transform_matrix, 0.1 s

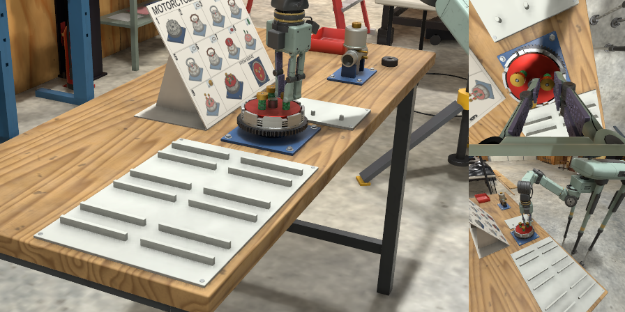R 647 210 104, 0 -1 -100, -100 -3 0, 25. Base. Camera -447 1326 626, 69 -61 -40, -66 -75 2
matrix: 0.026 -1.000 -0.003 0.647 -1.000 -0.026 -0.007 0.210 0.007 0.004 -1.000 0.104; gripper: 0.025
base: 0.000 0.000 0.000

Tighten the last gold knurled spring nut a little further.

matrix: 0.021 -1.000 -0.003 0.647 -1.000 -0.021 -0.004 0.211 0.004 0.003 -1.000 0.104; gripper: 0.038
